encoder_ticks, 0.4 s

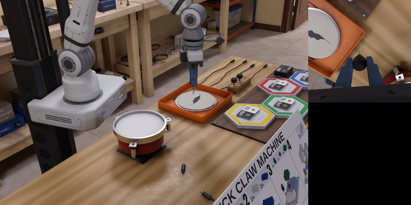R joints 0 16 110 1 54 -24, 530 4 174, 0 1 -100, 41 -91 -1, 24. Torso joints 419. Base. Camera 823 -1017 673, -35 80 -48, 93 37 -5
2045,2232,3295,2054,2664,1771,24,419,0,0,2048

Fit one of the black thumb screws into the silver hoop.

2191,2201,3342,2049,2645,1728,0,419,0,0,2048
